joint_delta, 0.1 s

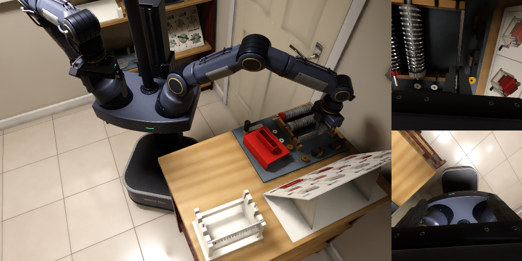R joints -45 18 10 83 -14 96 56, 308 18 368, 0 0 -100, 0 -100 0, 110. L joints 67 33 -28 59 15 71 33, 129 756 111, 0 0 -100, 84 55 0, 3. Torso joints 499. Base. Camera 875 444 969, -60 -15 -79, -21 98 -3

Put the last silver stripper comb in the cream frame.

L419448487567464487557497 B500500500
